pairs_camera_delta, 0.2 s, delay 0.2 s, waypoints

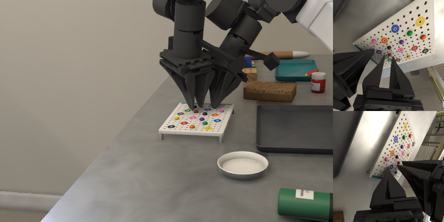R 102 -16 828, -54 84 -3, -65 -44 -62, 0. L 60 -16 808, -4 87 50, -85 23 -47, 19. Camera 1157, -7 -94 -33

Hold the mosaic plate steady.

R: position x=-1 y=+0 z=-1 rotation rx=+0.1 ry=+0.1 rz=-0.4 | L: position x=-2 y=+6 z=+2 rotation rx=+0.5 ry=+0.0 rz=+0.6
